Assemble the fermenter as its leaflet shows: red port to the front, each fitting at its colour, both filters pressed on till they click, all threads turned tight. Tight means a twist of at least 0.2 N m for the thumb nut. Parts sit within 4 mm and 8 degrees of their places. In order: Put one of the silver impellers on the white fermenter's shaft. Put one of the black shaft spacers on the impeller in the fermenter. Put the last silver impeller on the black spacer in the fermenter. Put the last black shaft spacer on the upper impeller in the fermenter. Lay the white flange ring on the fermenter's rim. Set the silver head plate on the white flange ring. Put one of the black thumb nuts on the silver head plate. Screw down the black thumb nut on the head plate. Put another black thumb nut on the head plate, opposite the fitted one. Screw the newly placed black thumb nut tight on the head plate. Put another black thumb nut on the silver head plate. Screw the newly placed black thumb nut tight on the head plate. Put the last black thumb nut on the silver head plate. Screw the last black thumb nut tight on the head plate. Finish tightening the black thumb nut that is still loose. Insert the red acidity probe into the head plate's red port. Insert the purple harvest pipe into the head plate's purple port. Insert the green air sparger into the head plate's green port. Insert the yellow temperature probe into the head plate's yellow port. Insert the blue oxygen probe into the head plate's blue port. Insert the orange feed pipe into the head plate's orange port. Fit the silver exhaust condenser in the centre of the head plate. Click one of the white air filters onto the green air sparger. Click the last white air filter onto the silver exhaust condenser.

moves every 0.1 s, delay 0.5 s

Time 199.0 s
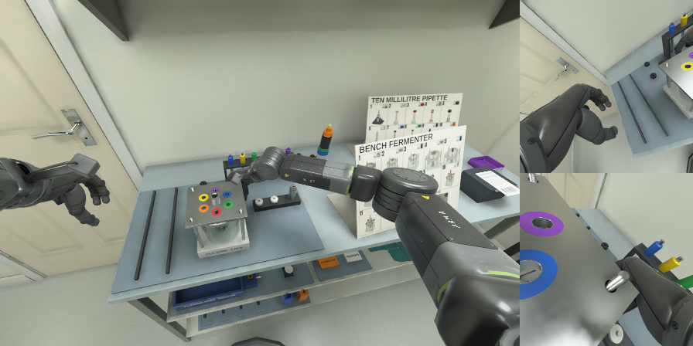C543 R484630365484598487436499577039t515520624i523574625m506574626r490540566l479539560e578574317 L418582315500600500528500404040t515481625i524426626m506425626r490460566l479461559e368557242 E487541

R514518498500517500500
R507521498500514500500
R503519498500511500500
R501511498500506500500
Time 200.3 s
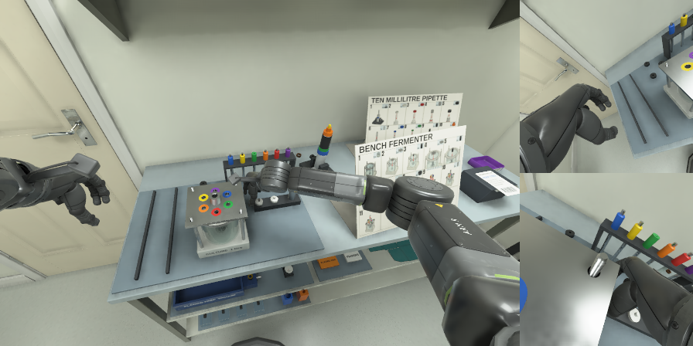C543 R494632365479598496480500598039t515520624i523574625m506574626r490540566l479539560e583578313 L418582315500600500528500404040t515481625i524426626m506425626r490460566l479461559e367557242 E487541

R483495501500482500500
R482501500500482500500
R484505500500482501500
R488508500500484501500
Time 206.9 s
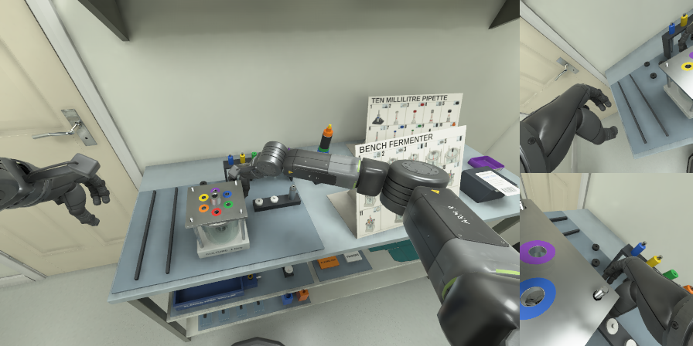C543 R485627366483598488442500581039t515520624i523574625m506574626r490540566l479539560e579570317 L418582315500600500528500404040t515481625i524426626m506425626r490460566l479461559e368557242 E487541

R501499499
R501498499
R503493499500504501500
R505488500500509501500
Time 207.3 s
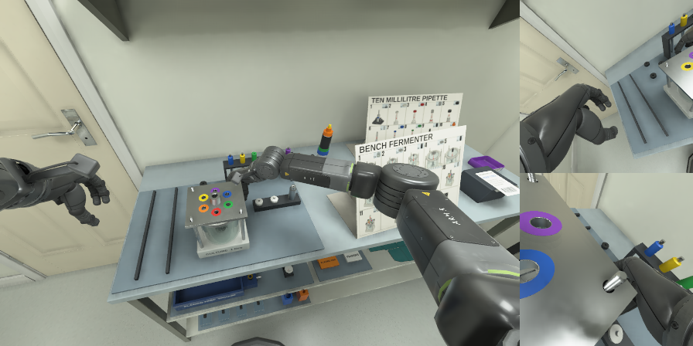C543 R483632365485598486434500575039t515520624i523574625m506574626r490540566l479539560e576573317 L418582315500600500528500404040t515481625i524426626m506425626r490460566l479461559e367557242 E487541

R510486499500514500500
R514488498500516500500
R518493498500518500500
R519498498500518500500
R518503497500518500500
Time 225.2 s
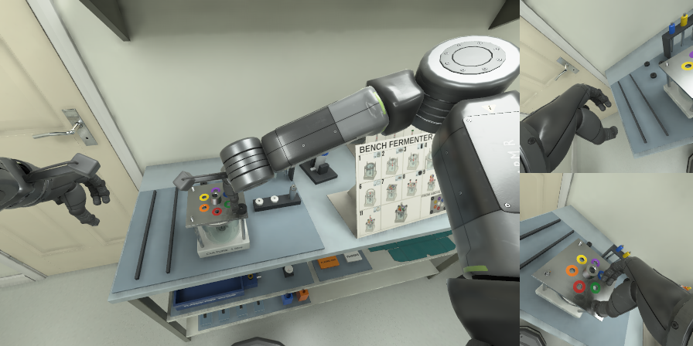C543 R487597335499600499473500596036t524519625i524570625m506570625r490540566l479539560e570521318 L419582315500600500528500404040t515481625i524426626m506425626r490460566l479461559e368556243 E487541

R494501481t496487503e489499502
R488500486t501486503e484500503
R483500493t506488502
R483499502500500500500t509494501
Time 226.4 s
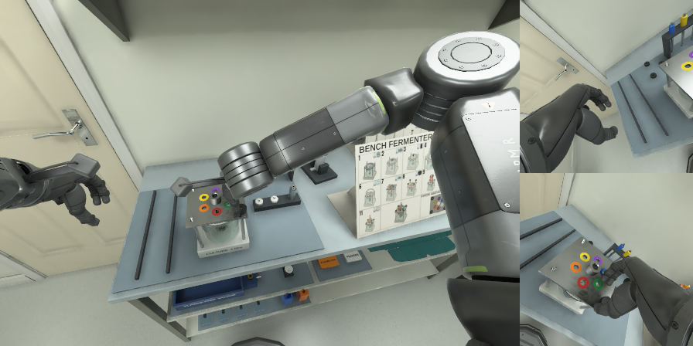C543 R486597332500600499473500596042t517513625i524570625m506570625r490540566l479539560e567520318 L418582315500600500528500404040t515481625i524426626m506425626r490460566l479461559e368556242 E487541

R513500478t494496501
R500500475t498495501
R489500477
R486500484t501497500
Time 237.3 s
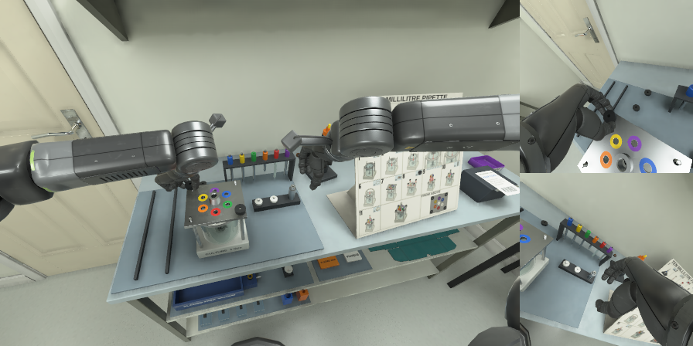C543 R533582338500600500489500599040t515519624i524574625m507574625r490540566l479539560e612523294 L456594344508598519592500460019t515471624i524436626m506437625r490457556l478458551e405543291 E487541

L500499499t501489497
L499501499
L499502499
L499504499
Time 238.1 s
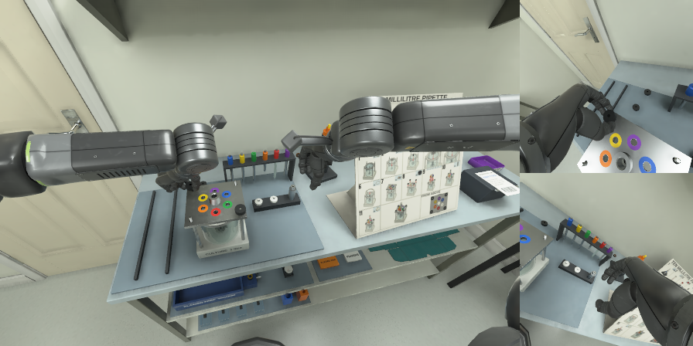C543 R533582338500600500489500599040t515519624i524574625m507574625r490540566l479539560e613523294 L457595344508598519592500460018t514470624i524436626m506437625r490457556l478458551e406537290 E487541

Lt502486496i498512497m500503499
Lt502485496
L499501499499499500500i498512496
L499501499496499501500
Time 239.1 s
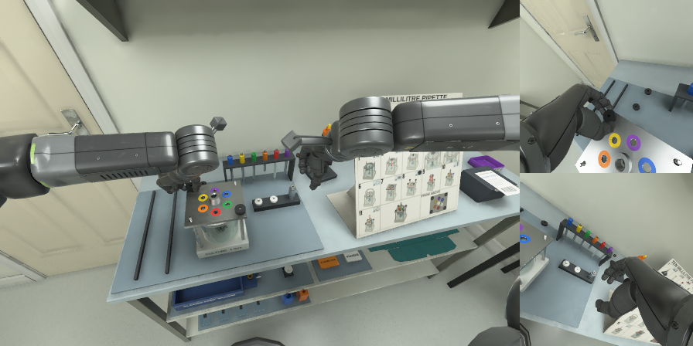C543 R533582339500600500489500599040t515519624i524574625m507574625r490540566l479539560e612523294 L456596344508598518592500461018t514470624i525437626m506437625r490457556l478458551e407538291 E487541

L499501499
hold
hold
L499502498500524500500
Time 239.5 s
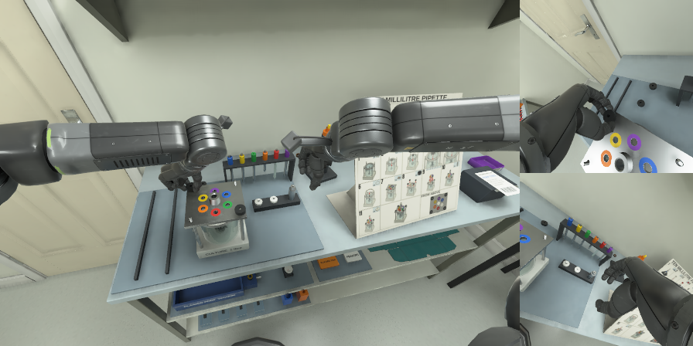C543 R533583339500600500489500599040t515519624i524574625m507574625r490540566l479539560e612523294 L456596344502600505592500461018t514470624i525437626m506437625r490457556l478458551e412534293 E487541

L499502498500547500500t504485495e466493481
L499501498500559500500
L499501498499560500500
L499502498499560500500e457505469
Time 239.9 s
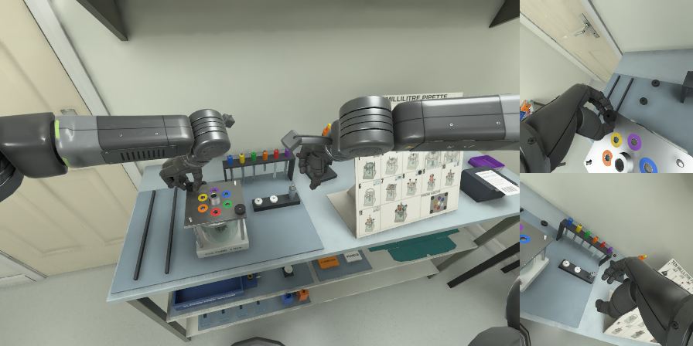C543 R533582338500600500489500599040t515519624i524574625m507574625r490540566l479539560e612523294 L456596344500600500592500461018t514470624i525437625m506437625r490457556l478458551e414532293 E487541

L500502498500560500500
L500501498500555499500e470504473
L500502498500549499500
L500502497500545499500e487505487
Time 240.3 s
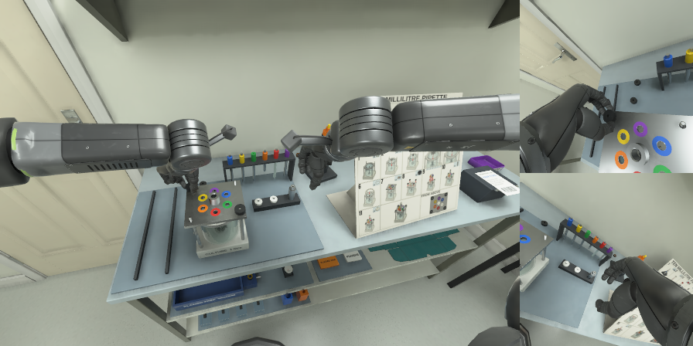C543 R533582339500600500488500599040t515519624i524574625m507574625r490540566l479539560e612523294 L456596345500600500562500421018t514470624i525437625m506437625r490457556l478458551e404531288 E487541

L500501497500542500500
L500501498500540500500t504486496i497513496m500504499
L501501498500536499500e497529503
L500501497500523499500
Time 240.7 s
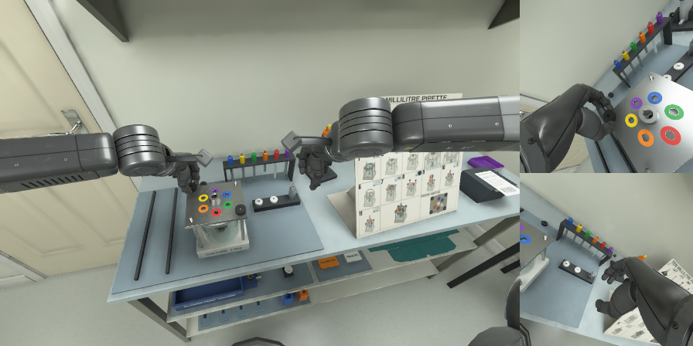C543 R533583339500600500488500599040t515519624i524574625m507574625r490540566l479539560e613523294 L457597345499600500487499401018t514469624i525436625m506437625r490457556l478458551e389533277 E487541

hold
L500501497500503500500
hold
hold
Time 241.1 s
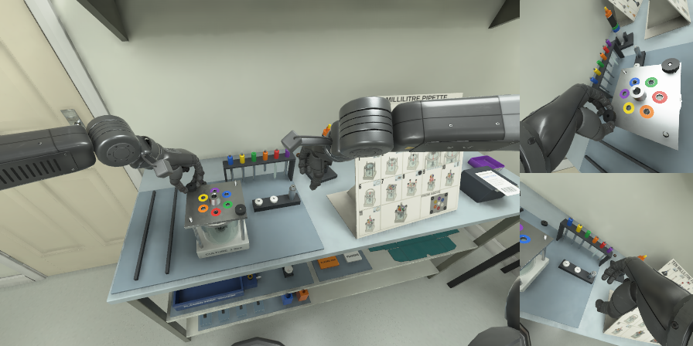C543 R533583339500600500489500599040t515519624i524574625m507574625r490540566l479539560e613523293 L456596345499600500435499424018t514469624i525436625m506437625r490457556l478458551e385535273 E487541

L500499499500500500500
hold
hold
hold
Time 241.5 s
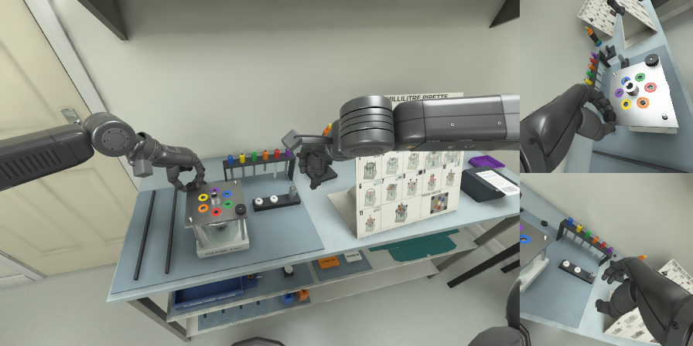C543 R533582338500600500488500599040t515519624i524574625m507574625r490540566l479539560e613523293 L457596345501600500421501439018t514470624i524437625m506438625r490457556l478458551e384541273 E487541

hold
L500501497500498501500t502491498i499507498m500502499
L500502497499495501500t500499500i500501500m500501500
L500502497499490501500t500501500i500499500m500499500
L500501497499483500500t501502500i500498500m500498500
L500501497500473500500t501502500i500498500m500498500
L499500498500465500500t501502500i500497500m500498500
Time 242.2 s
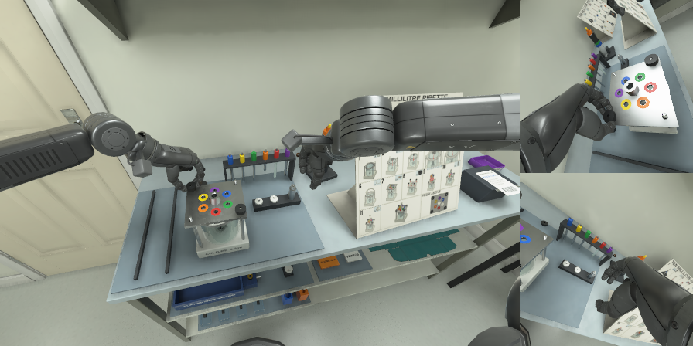C543 R533582338500600500489500599040t515519624i524574625m507574625r490540566l479539560e613523293 L457596345501600501421501439018t515470624i524437625m506438625r490457556l478458551e384541273 E487541

L500499499500460501500t501504500i500496500m500495500r500501502l500501501
L500498499500456500500m500495499r500502506l500501503
L500498499501453500500r500501504l500501503
L500498500501449500500m500499500r500502506l501502506
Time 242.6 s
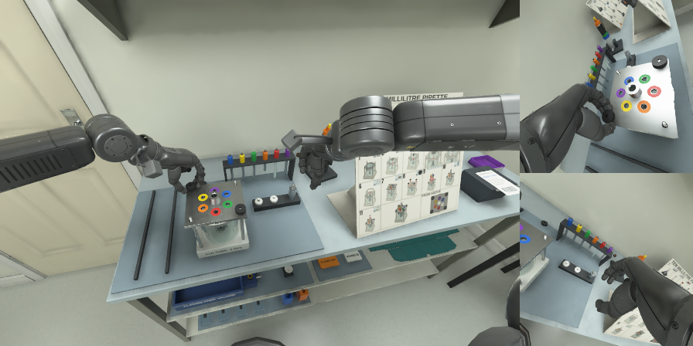C543 R533582338500600500489500599040t515519624i524574625m507574625r490540566l479539560e613523293 L457597344500600499437499422023t514472624i524434626m506434626r490457556l478458551e384538273 E487541

L500498500500446501500m500501500r500501505
L500499500500445501500l500500503e539495530
L501499499500445501500r500500502l500500502
L501498499500444501500r500500501
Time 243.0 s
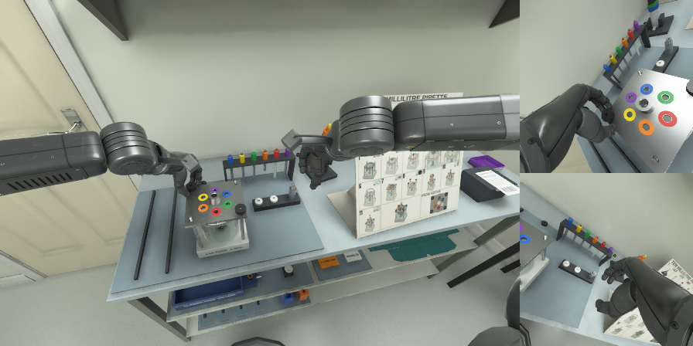C543 R533582338500600500489500599040t515519624i524574625m507574625r490540566l479539560e613523294 L457597344500600499483499402031t515476624i524431626m506429625r490458560l478459553e387534275 E487541

L500498498500444500500e544501524
L500499497499444500500e545496520
L500500497499444500500e546490516
L500500498499444500500e545488512
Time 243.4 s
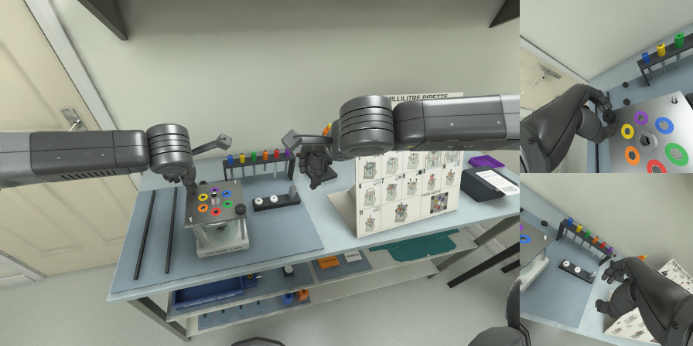C543 R533582338500600500489500599040t515519624i524574625m507574625r490540566l479539560e613523293 L456596344500600500561500421031t515476624i524430626m506430625r490460565l478460558e403532287 E487541

L499498499500447501500e541490509
L500497499500464501500
L500498499500485500500
hold
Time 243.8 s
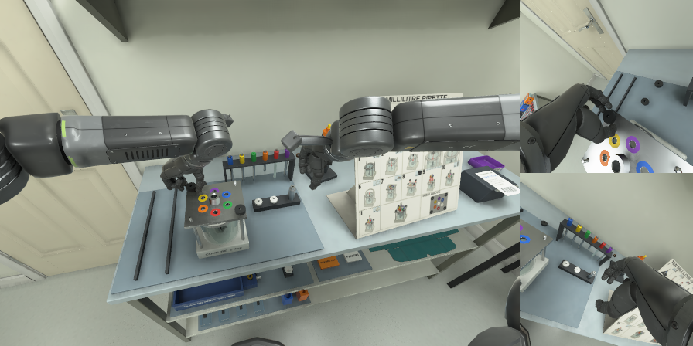C543 R533582339500600500489500599040t515519624i524574625m507574625r490540566l479539560e612523293 L456597344500600500597500476031t515476624i524430626m506430625r490460566l478461559e415532294 E487541

hold
hold
L495499491
L490499483
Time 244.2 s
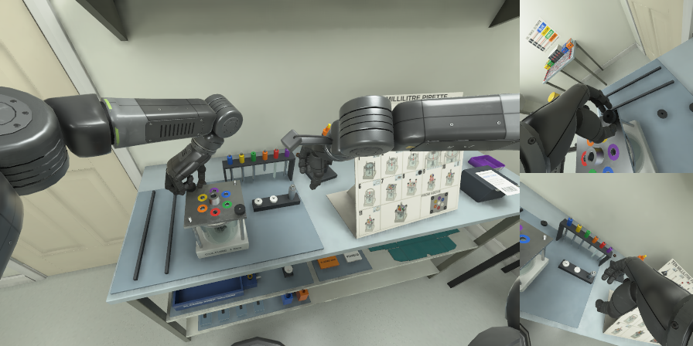C543 R533582338500600500489500599040t515519624i524574625m507574625r490540566l479539560e612523293 L456597344499600499593501537031t515476624i524430626m506430625r490460566l478461559e430529297 E487541

L486499482
L484499487t500497500
L483499494e487495494
L482499501t502493499e492496496
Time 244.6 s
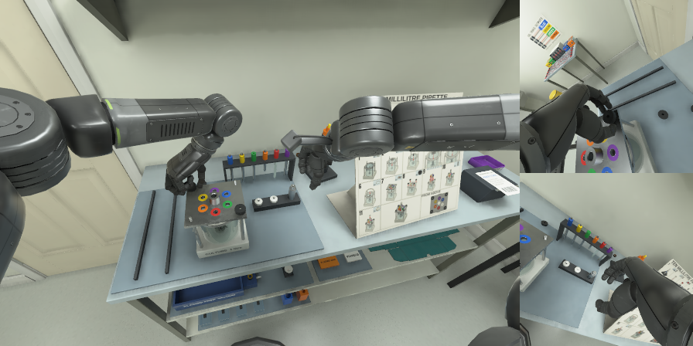C543 R533582338500600500488500599040t515519624i524574625m507574625r490540566l479539560e612523293 L457597344500600499593500536031t515476624i524430626m506430625r490460566l478461559e431529297 E487541

L485499508t504493499
L489499514t506493499
L497499517
L505500516t507502501
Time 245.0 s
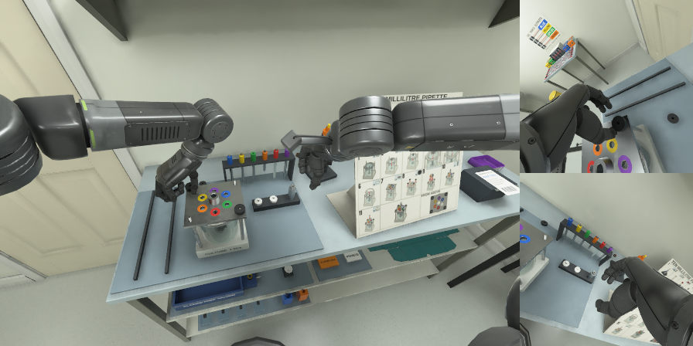C543 R533582338500600500489500599040t515519624i524574625m507574625r490540566l479539560e612523294 L451597338500600499593500536035t512481625i524430626m506430625r490460566l478461559e422527295 E487541

L512500511t505505502
L517501505t503508502
L518501497t500510502
L516500490t497512502
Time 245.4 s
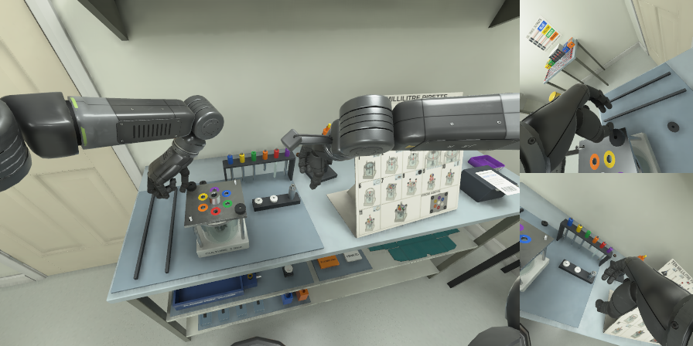C543 R533582338500600500489500599040t515519624i524574625m507574625r490540566l479539560e612523294 L447596342500600499593500536025t512470623i524430626m506430625r490460566l478461559e422527295 E487541

L509500485t493511502
L503500481t491509501
L494499482t490502500
L487499486500500500500t491497499
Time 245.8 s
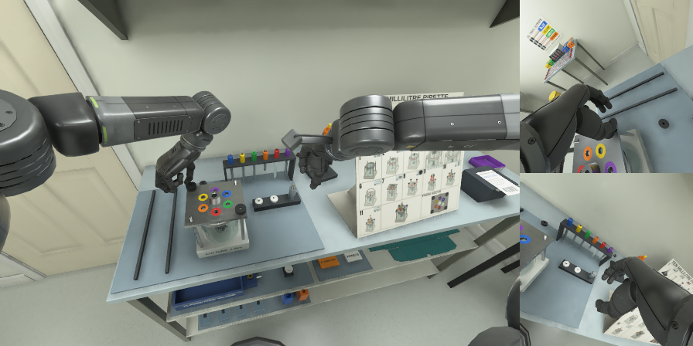C543 R533582338500600500489500599040t515519624i524574625m507574625r490540566l479539560e613523293 L451596345500600499593500536023t522468623i524430626m506430625r490460566l478461559e427528296 E487541

L483499494t494494499
L483500502t497493499
L487499509t501493500
L491499513t504493500e504500501
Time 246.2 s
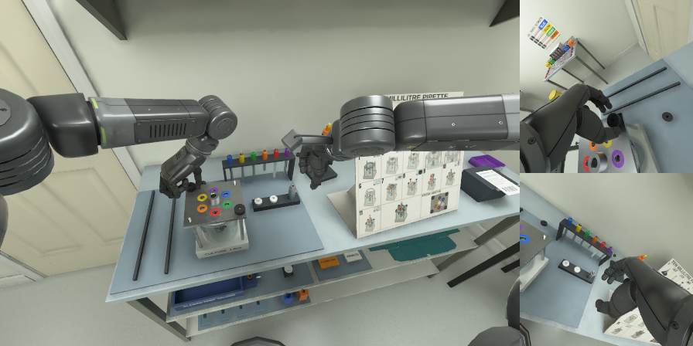C543 R533582338500600500489500599040t515519624i524574625m507574625r490540566l479539560e612523293 L454596340500600500593500536040t519485625i524430626m506430625r490460566l478461559e426528296 E487541

L498499515t508495500
L505500516t510499501
L512501512t510504501
L517501506t508509502
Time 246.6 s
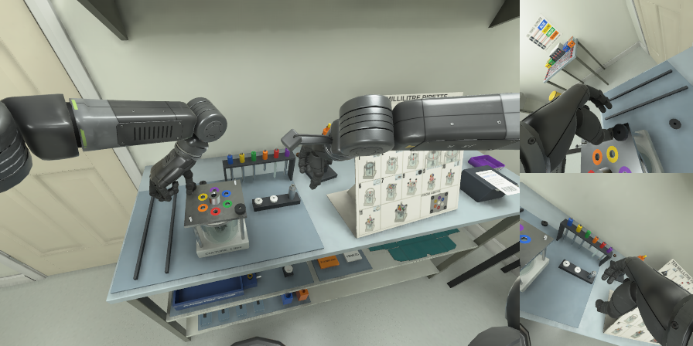C543 R533582338500600500488500599040t515519624i524574625m507574625r490540566l479539560e612523294 L449596339500600500593500536036t507481624i524430626m506430625r490460566l478461559e421527295 E487541

L519501497t504512502
L517500490t499514502
L510500484t495512502
L503499481t492509501
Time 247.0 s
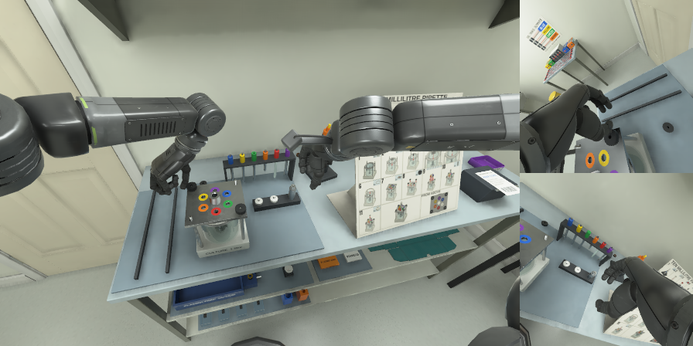C543 R533582339500600500489500599040t515519624i524574625m507574625r490540566l479539560e613523294 L448596345500600500593501536021t513466623i524430626m506430625r490460566l478461559e425528296 E487541

L494499482t491503500
L488499486t491497500
L484500493t493493499
L483500500t496489499
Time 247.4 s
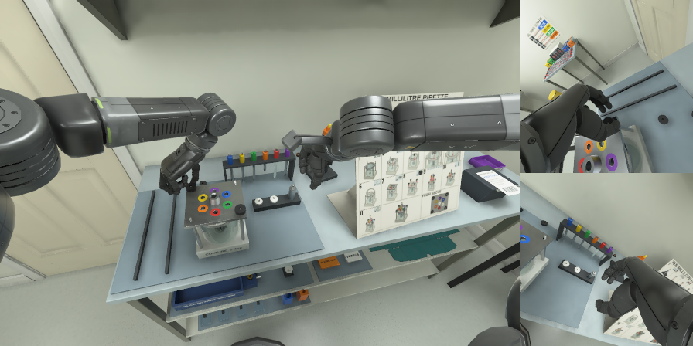C543 R533582338500600500489500599040t515519624i524574625m507574625r490540566l479539560e613523293 L454596344500600500593500537032t525477624i524430626m506430625r490460566l478461559e428529296 E487541

L485499508t500488499
L490499513t504488499e504500501
L497499516t508491500
L505500516t510497501
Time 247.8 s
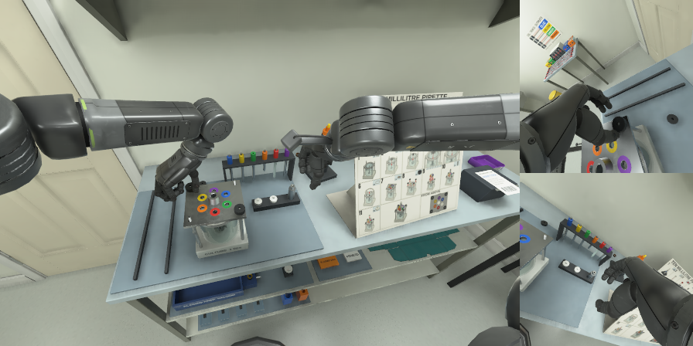C543 R533582338500600500489500599040t515519624i524574625m507574625r490540566l479539560e612523293 L451596338500600500593500536042t513487625i524430626m506430625r490460566l478461559e423527295 E487541

L512501512t509502501
L517501505t507506502
L518500497t504510502
L516500490t499513502
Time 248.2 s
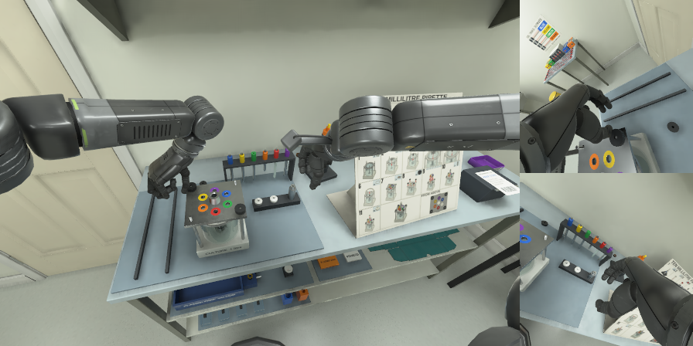C543 R533582339500600500488500599040t515519624i524574625m507574625r490540566l479539560e612523294 L447596342500600499593500536027t507472623i524430626m506430625r490460566l478461559e422528295 E487541

L511500484t494514502
L505500480t492512502
L496500480t490507501
L488499485t489499500
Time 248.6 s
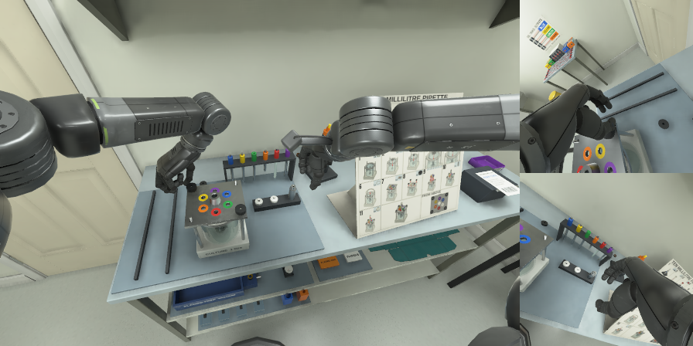C543 R533582338500600500489500599040t515519624i524574625m507574625r490540566l479539560e613523293 L452596345500600500593501537021t523466623i524430626m506430625r490460566l478461559e428529296 E487541

L483499493t490493499
L481500500t493489499
L484500508t498488499e498499499
L488499514t503488499
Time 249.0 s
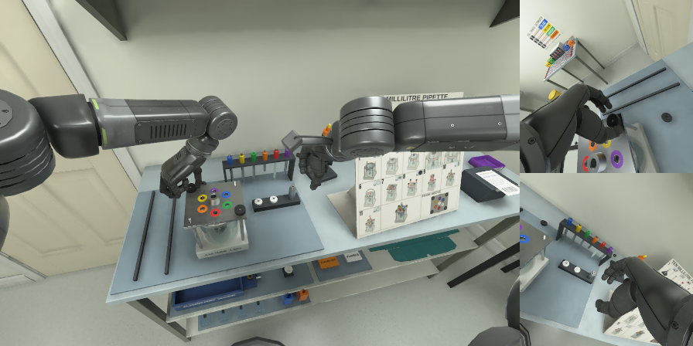C543 R533582338500600500489500599040t515519624i524574625m507574625r490540566l479539560e612523293 L454597340500600500593500536040t522485625i524430626m506430625r490460566l478461559e427528296 E487541

L495499519t507491499
L503500521t509497500
L514500517t507500500
L522500507t504503501
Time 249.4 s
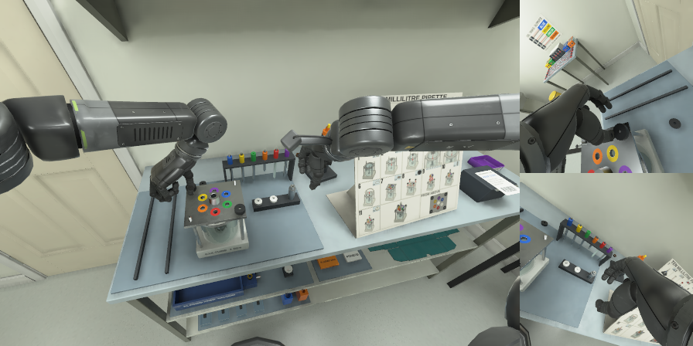C543 R533582338500600500489500599040t515519624i524574625m507574625r490540566l479539560e612523294 L448597339500600500593500536038t507483624i524430626m506430625r490460566l478461559e421527295 E487541

L523499495t501504501
L520500486
L511500488t498503500
hold
